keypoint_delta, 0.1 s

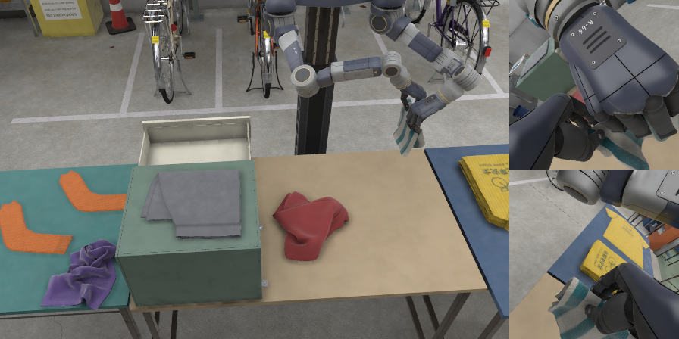R 559 1063 1369, -1 100 0, 100 1 6, 4, tips 16 41 122, 20 61 126, 3 59 125, -13 54 122, -28 54 109. L 560 1063 1268, 0 100 0, 100 0 6, 0, tips 22 -47 121, 23 -63 126, 4 -54 124, -13 -52 121, -28 -55 109. Base. Camera 2181, -2 71 70, 100 2 0

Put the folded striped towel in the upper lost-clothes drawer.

R501481500504499500495499500t506537477i499472488m502487494r500498499l500500500 L500481500t499470480i496528488m501509495r500500500l500499500 B500500500
